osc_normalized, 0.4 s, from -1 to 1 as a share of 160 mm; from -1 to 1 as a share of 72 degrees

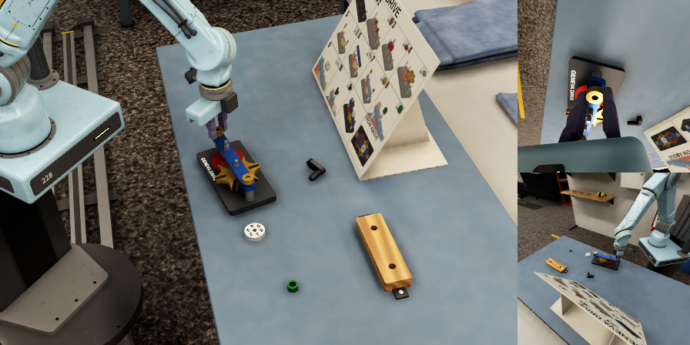R 509 189 80, 0 0 -100, 8 100 0, 22. Camera 1345 -785 1064, -46 60 -66, 83 56 -7

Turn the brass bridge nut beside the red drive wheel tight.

[0.053, -0.032, -0.004, -0.006, 0.001, -0.697, 1.00]
